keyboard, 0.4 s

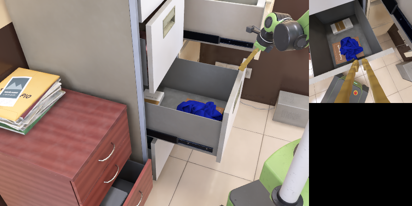R 372 768 1117, -30 92 26, 54 -6 84, 9. Camera 1112, -2 66 75, 100 3 0

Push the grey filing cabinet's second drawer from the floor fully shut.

> d64 f49 w9 k1 q5 x9
